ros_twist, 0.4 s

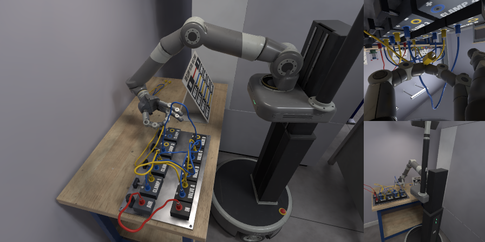R 570 130 146, -57 74 -35, -82 -55 17, 0, tips 0 -10 159, 30 95 176, 0 8 162, -30 94 177. Base. Camera 430 793 747, 6 -76 -65, -100 -6 -2

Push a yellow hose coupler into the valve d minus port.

twist: {linear: {x: -0.035, y: 0.098, z: -0.056}, angular: {x: 0.00, y: 0.00, z: 0.00}}
gripper: {position: 0.000}
thumb: {thumb_x: 0.000, thumb_y: -0.021, thumb_z: 0.018}
index: {index_x: 0.000, index_y: -0.006, index_z: 0.004}
middle: {middle_x: 0.000, middle_y: 0.032, middle_z: 0.030}
ring: {ring_x: 0.000, ring_y: -0.005, ring_z: 0.002}
cmd_vel: {linear: {x: 0.000, y: 0.000}, angular: {z: 0.000}}
